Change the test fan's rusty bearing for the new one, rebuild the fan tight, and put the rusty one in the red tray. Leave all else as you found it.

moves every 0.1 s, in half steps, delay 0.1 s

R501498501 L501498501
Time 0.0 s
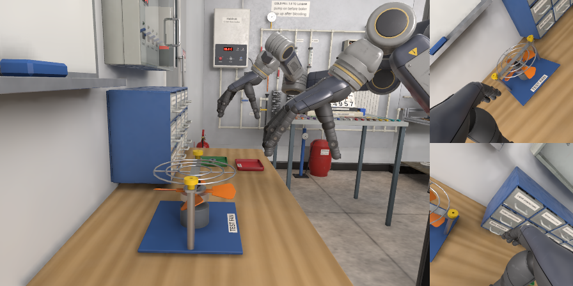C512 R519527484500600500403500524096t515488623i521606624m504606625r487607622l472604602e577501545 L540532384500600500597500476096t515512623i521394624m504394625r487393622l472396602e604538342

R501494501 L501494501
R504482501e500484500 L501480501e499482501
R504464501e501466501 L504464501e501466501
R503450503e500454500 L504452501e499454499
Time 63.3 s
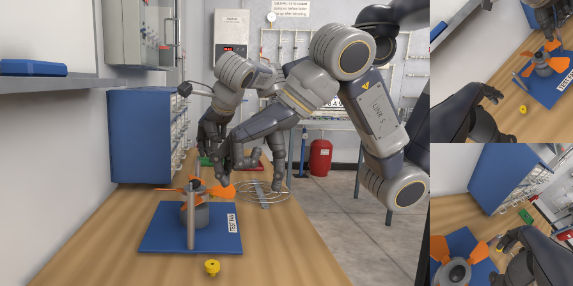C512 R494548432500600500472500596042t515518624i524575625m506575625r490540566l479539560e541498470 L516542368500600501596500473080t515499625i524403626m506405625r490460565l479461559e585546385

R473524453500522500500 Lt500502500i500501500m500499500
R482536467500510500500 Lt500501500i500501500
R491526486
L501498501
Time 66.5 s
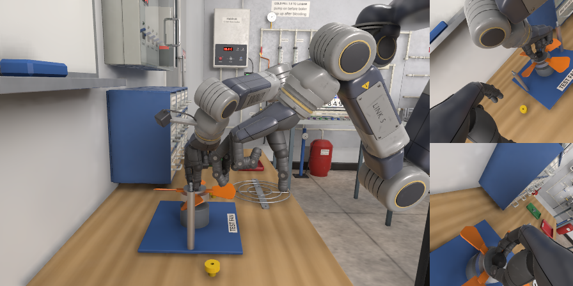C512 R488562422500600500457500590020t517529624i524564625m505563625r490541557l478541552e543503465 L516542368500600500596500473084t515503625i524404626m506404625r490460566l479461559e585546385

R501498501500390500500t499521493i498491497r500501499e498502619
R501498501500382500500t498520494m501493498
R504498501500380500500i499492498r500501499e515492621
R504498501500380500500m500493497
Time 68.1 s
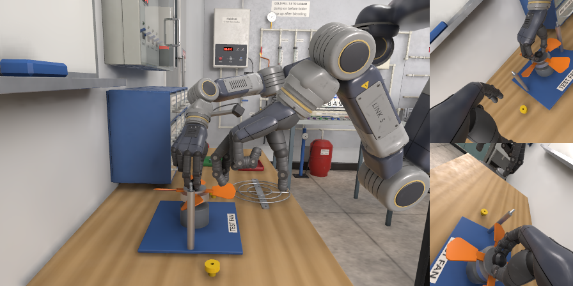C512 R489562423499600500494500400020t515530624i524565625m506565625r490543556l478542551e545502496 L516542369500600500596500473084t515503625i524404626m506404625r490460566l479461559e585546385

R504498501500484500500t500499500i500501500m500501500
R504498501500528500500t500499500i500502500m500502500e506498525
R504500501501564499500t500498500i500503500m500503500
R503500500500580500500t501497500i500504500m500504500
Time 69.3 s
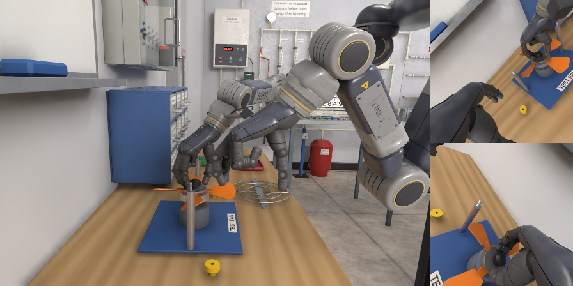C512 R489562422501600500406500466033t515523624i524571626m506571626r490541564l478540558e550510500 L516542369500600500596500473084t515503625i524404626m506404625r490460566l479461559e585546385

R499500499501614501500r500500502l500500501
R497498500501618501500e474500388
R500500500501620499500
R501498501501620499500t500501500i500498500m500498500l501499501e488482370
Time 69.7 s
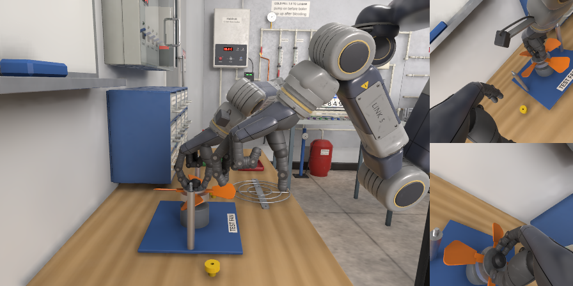C512 R488562422500600499412500547033t515523624i524571626m506570626r490541566l478540559e545511478 L516542369500600500596500473084t515503625i524404626m506404625r490460566l479461559e585546385

R501498501501608499500t500505500i500494500m500494500
R501498501503592500500
R504500501500580500500t500505500i500495500m500495500
R504498501500552500500t500503499i499498499m500498499
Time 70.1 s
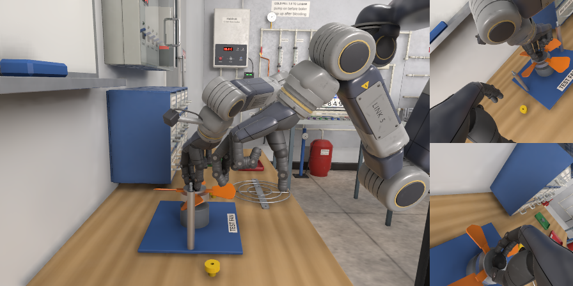C512 R488562422500600500469500595024t515526625i524565626m506566626r490541566l479539560e546505455 L516542368500600500596500473084t515503625i524404626m506404625r490460566l479461559e585546385

R504498501500516500500t502514496i499494498m500493497r500500497l500501498
R503498503500476500500t503523492i498489496m500488494l501500497
R503498503500440500500t503520494r500500497l501500497e491526571
R501498501500422500500t501516495i499492497m500490496r500500497l501500497
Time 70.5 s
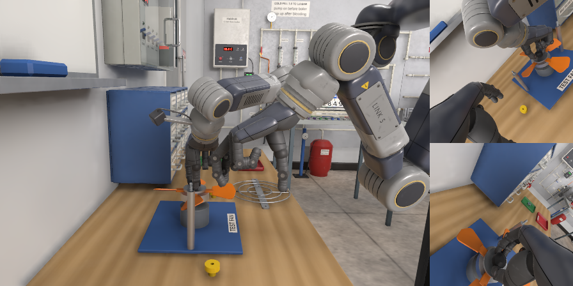C512 R488562422500600500471500596020t516529624i524564625m506565625r490541564l479539557e545507459 L516542368500600500596500473084t515503625i524404626m506404625r490460566l479461559e585546385

R501498501500406500500t501519494i498491497m499490496r500500497e496520603
R501498501500390500500t500517495i499493498m499491497r500500497l500500498
R504498501500382500500t501520494i498492498m500490496r500500497l500500498
R504498501500382500500t501522492i499490497m500489495l500500498e520506618
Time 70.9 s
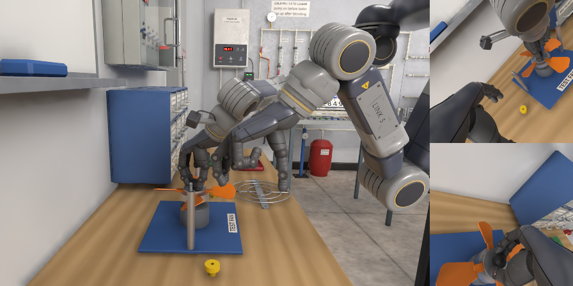C512 R488562422500600500414500550020t516529624i524564625m505564625r490540560l479539555e546511483 L516542368500600500596500473084t515503625i524404626m506404625r490460566l479461559e585546385

R504498501500384500500t501524491i498488496m500488495r500501497l500501498
R504498501499386501500e520480596
R504498501497398500500i498487496l500501499e512466575
R504498501499414499500t500522492r499501499l500501499
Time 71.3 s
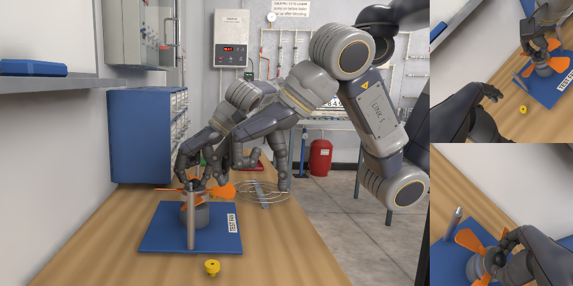C512 R489562422500600501405500468019t516530623i524564625m505565625r490541557l479540552e550508503 L516542369500600500596500473084t515503625i524404626m506404625r490460566l479461559e585546385

R503498503499422499500t499520493i498487496
R503498503500426500500t499519493i498488496r500501499l500501499
R503498503500428500500t500517494i498489496m500488495r500501499
R503498503499428499500t500516495i498490497
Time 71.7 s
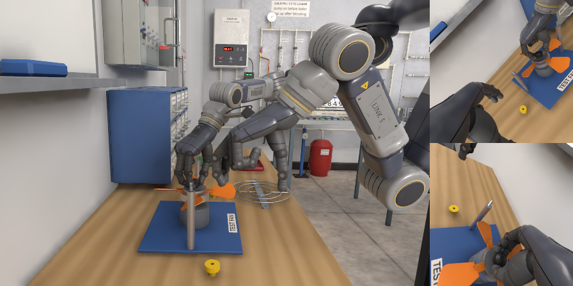C512 R489562422499600501439500421019t515531623i525564625m505565625r490542557l478541551e550505506 L516542369500600500596500473084t515503625i524404626m506404625r490460566l479461559e585546385

R503498503499426499500t500515495m500489495
R502498504501418499500
R502498504501412499500t501516495e467484427
R503498503499438499500t501519493i497488496m500486494
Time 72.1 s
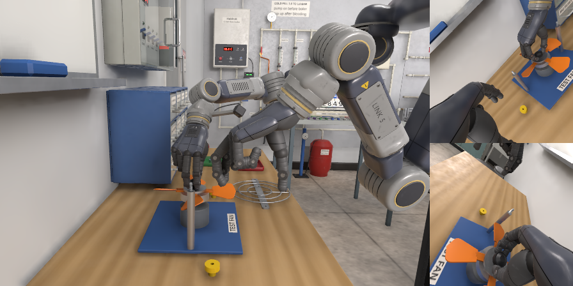C512 R489562423499600501492501400020t515531623i524564625m505566625r490543556l478542551e546505496 L516542369500600500596500473084t515503625i524404626m506404625r490460566l479461559e585546385

R504498501499474499500t501521493i497487496
Rt501519493i498488496m501487495
Rt502522492i498487496m501486494
Rt502519493i498489496m500488495
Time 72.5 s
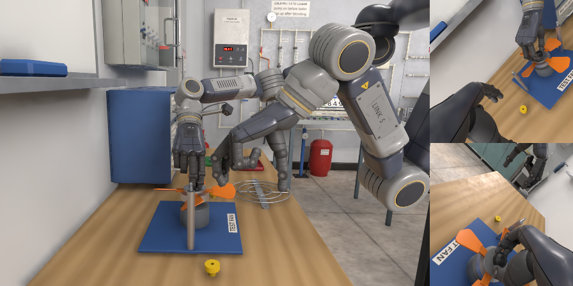C512 R489562422499600500513500401020t514530623i524564625m506566625r490543556l478542551e545504493 L516542369500600500596500473084t515503625i524404626m506404625r490460566l479461559e585546385

R503498503501504499500t501508498i499496499m499494498
R503498503501510499500t501500500i500501500m499500500
R503498503500534500500t501498500i500502500m500502500
R501498501499564499500t501497500i500503500m500503500e521508553
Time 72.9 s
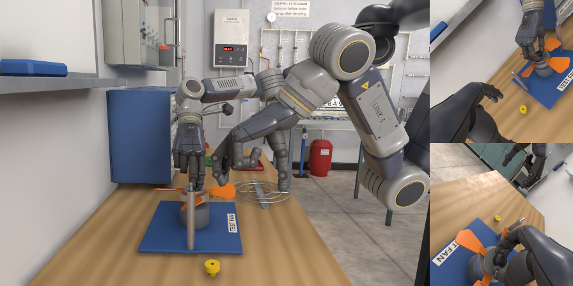C512 R489562422499600501507501400022t513529624i524565625m505567625r490543556l478542551e546505496 L516542369500600500596500473084t515503625i524404626m506404625r490460566l479461559e585546385

R501498501499582499500t501496500i500504500m500503500
R501498501500584500500t500497500
R503500497500580500500e519522521
R501498496499580499500i499500500e525556496
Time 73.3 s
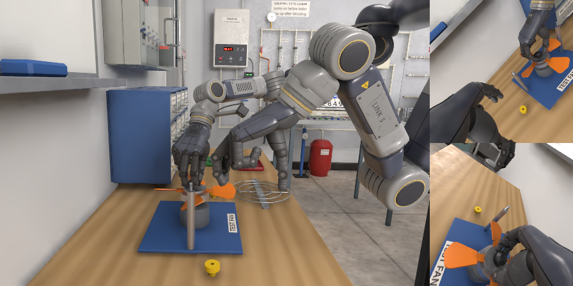C512 R489562423500600501451501413030t514525623i524570625m505571626r490543556l478542551e551507505 L516542369500600500596500473084t515503625i524404626m506404625r490460566l479461559e585546385

R500498497497584500500e530576474
R499498499501588501500t501499500r500498503l501498502e521562460
R500500500501594501500t501498501i500501500m501500500r500498506l501498505
R500500500500602500500r500498506l500499504
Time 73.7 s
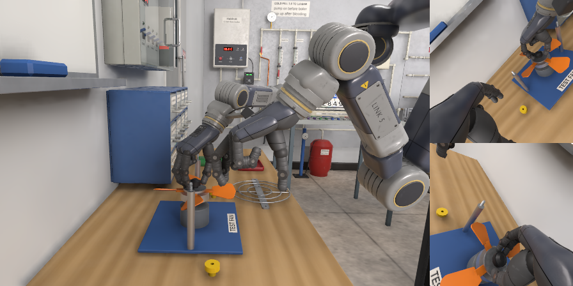C512 R489562422500600500409500458031t514524624i523570625m505571626r490541558l479540552e555519498 L516542369500600500596500473084t515503625i524404626m506404625r490460566l479461559e585546385

R500500500501610499500r500500503l500499503e475504416
R500500500501618499500r500500502l500500502
R499498499503620500500r500500502e468476385
R500500500503620500500r500500502l500500502e471460379
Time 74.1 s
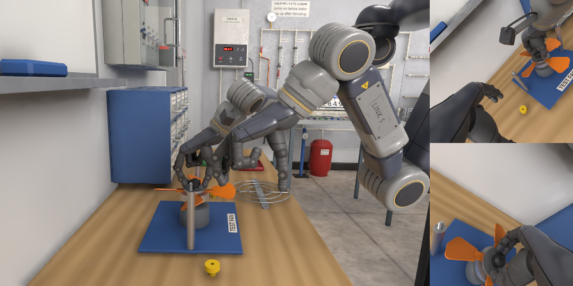C512 R488562422500600498408501539033t515523624i523571625m506571626r490540563l478539556e550519478 L516542369500600500596500473084t515503625i524404626m506404625r490460566l479461559e585546385

R501498501503616500500t500505500i500496500m500495500r500500503l501500503
R503498503501600499500
R504498501501584499500t500501500i500496500m500495500
R503498503500564500500t501499500i500496500m500496500
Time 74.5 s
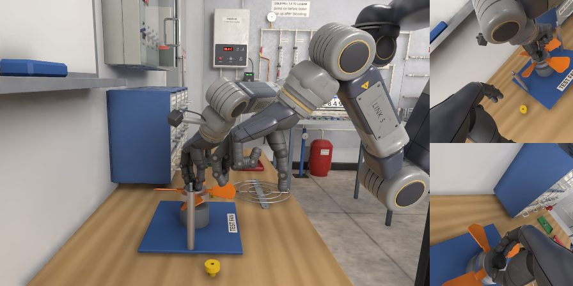C512 R488562422500600500464500593027t514525625i523567625m506566626r490540566l479539559e548510455 L516542368500600500596500473084t515503625i524404626m506404625r490460566l479461559e585546385

R504498501t501506499i500499500m500498499
R504498501500492500500t502516496i500495499m500493497r500500497l500500498
R503498503500454500500t502522494i499493498m500490496e496528554
R503498503500428500500t501519495m500490496r500500497l501500497
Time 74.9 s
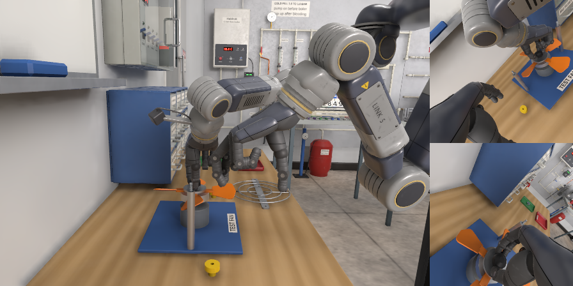C512 R488562422500600500476500597021t516529624i523564625m506565625r490540565l479539558e548510456 L516542368500600500596500473084t515503625i524404626m506404625r490460566l479461559e585546385

R503498503500412500500t500520493i499493497m500489495r500500497
R503498503500396500500t499522492i499491497m500488495r500500497l501500498e507536609
R503498503500384500500t499524491r500500497l500500498
R503498503500380500500m499487494r500500497l500500498e522520620
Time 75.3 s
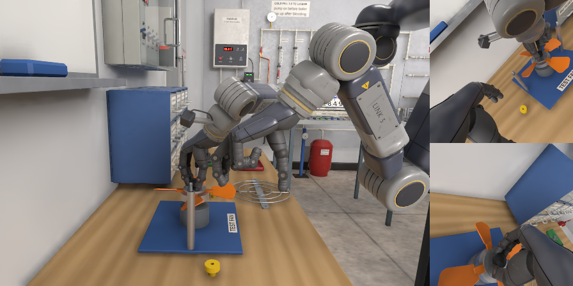C512 R488562422500600500419500559019t517530624i523563624m507565625r490540561l479539556e549518478 L516542368500600500596500473084t515503625i524404626m506404625r490460566l479461559e585546385

R504498504500382500500l500500498
R504498504500386500500t498522492m499488495r500501497l500501498e524498597
R504498504499392501500t498520493i499492497l500501498
R504498504499402501500t497519493m500488495
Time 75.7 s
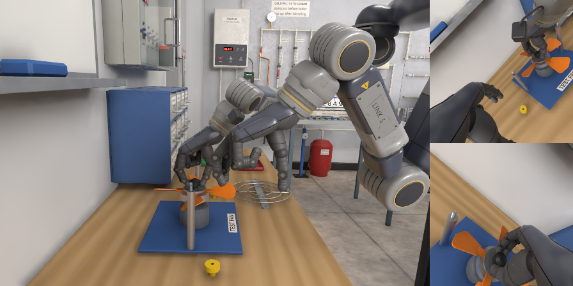C512 R489562422501600500403501477019t517530624i524564625m506565625r490541558l479540553e554518498 L516542369500600500596500473084t515503625i524404626m506404625r490460566l479461559e585546385

R504498504499410501500r499501499l500501499e501476540
R502498504499414501500t497520493i499491497l500501499
R502498504500416500500t498521492i498490497m500486494r500501499
R502498504500416500500t499522492m500485494r500502499e480476486
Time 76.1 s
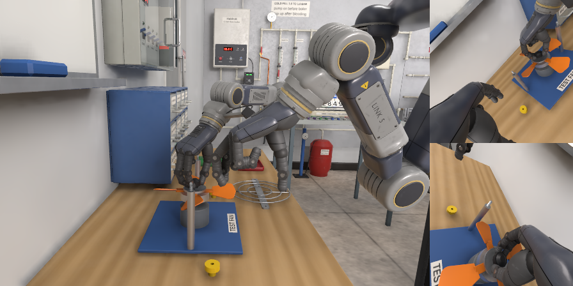C512 R489562422500600500438500422019t516531624i524564624m506566625r490541557l478541551e553513503 L516542369500600500596500473084t515503625i524404626m506404625r490460566l479461559e585546385

R502498504500414500500
R500498506500410500500i499489497
R502498504499416499500t499516495i499492498m499489496
R503498503497452500500t500505499i500498499m500497499
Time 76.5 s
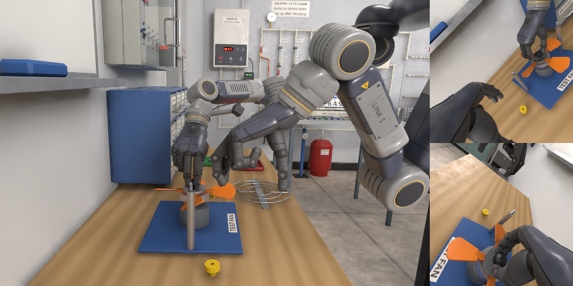C512 R489562422500600501497501400019t516531624i524564624m506566625r490543556l478542551e547508493 L516542369500600500596500473084t515503625i524404626m506404625r490460566l479461559e585546385

R503498503499496501500t500499500i500501500m500501500r500499500
R503498503500542500500t500498500i500503500m500503500e515508536
R501500501501576499500t500497500i500503500m500503500
R501500501500588500500t500497500i499504500m500503500
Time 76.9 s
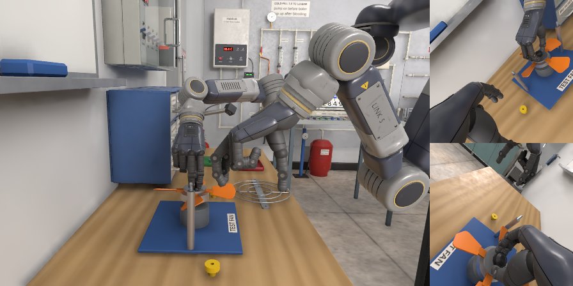C512 R489562423500600500488500401024t516529624i524566625m506569626r490542556l478542551e549510499 L516542369500600500596500473084t515503625i524404626m506404625r490460566l479461559e585546385

R501498499499588501500e536542526
R501498496499588501500e541568492
R500498497500590500500t500498500r500500501l500500501e532562475
R501498499500592500500t500497500i501500500r500499504l500500503
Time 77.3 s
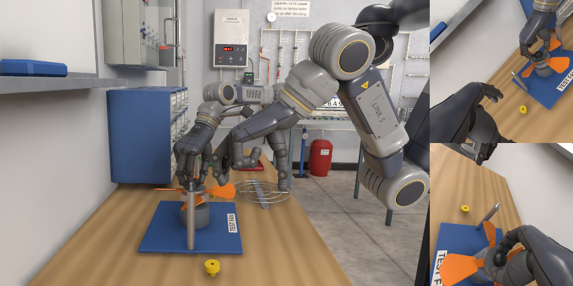C512 R489562422500600500430500429030t516526624i523570625m506571626r490542556l478542551e557521500 L516542369500600500596500473084t515503625i524404626m506404625r490460566l479461559e585546385

R501498499500596500500l500499503
R500500500501604499500i501501501m500499500r500499507l501498505
R499500499501612499500r500499505l500499503e476500420
R500500500503616500500r500499505l500500503
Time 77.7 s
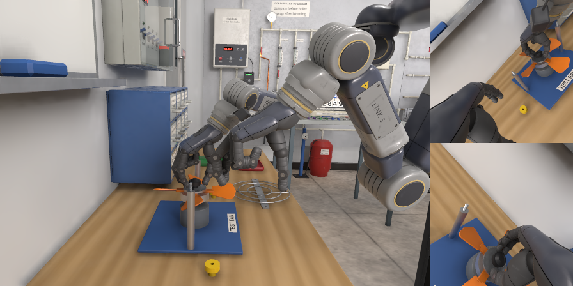C512 R489562422500600499400500494032t515524624i524570625m506571626r490541562l478540556e556524488 L516542369500600500596500473084t515503625i524404626m506404625r490460566l479461559e585546385

R500500500503618500500r500500502l500500502
R500500500501620499500r500500502e471462382
R501498501501616499500t500503501i500494500m500494500l501499502
R504496501503602500500
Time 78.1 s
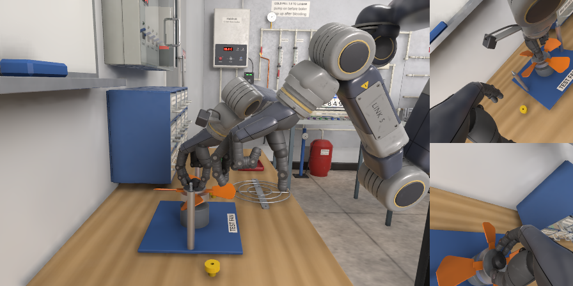C512 R488562422500600499432501573032t515523624i524571626m506570626r490540566l478540558e550518464 L516542369500600500596500473084t515503625i524404626m506404625r490460566l479461559e585546385

R506498500501586499500t500499500i500494499m500494499
R504498501500568500500t501505499i499499499m500499499r500500499
R504500501500538500500t501514496i499496498m500496497r500500497l500500498
Rt502526492i498489497m500489495
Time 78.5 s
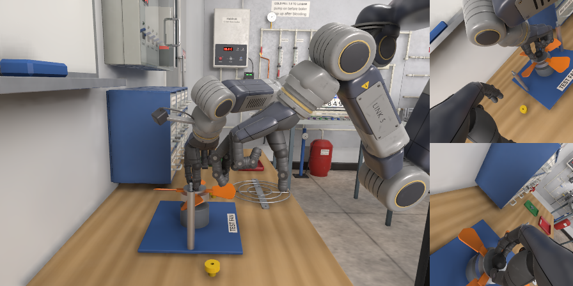C512 R488562422500600500484500599024t515526624i524564625m506565625r490540566l479539559e549508449 L516542368500600500596500473084t515503625i524404626m506404625r490460566l479461559e585546385

Ri499488497m499488496r500500497l501500497
Rm499488496r500500497
Rt502523493r500500497l501501497
R503498503t502524492m500488495r500500497
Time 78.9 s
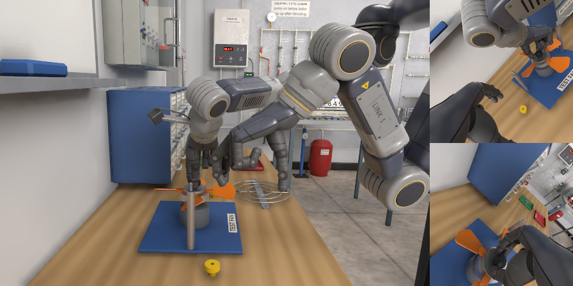C512 R488562422500600500486500599019t515528624i524562625m506564625r490540562l479539556e549508448 L516542368500600500596500473084t515503625i524404626m506404625r490460566l479461559e585546385

R501498501500478500500t502523492r500500497l500500498
R501498501500446500500t501521493i498491497m500490496r500500497l500500498
R503498503500428500500t501520493i498492497l500500498e504548581
R503498503500412500500t501518494m499491496r500501498l500501498
